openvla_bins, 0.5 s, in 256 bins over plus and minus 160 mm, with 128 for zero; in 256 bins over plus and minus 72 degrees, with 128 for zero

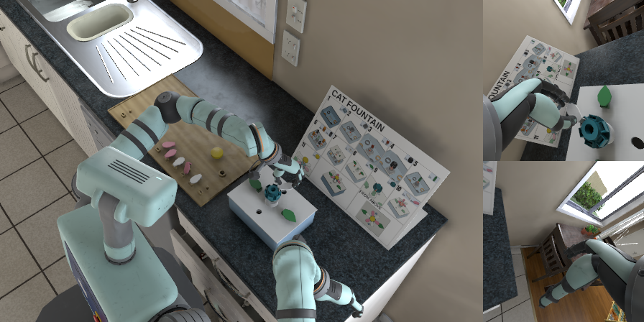R 193 304 1000, 0 59 81, 97 20 -15, 81, tips 13 -10 103, 18 89 104, 3 90 105. L 127 60 1323, -1 59 81, -100 -1 0, 27, tips 12 -20 104, 20 -59 105, 5 -59 105. Base. Camera 1269, 0 -59 -80

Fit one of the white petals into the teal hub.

128 128 128 128 128 128 255 128 128 128 128 128 128 128 128 128 100 131 127 124 110 125 84 128 128 128 128 128 128 128 128 128 128 128 128
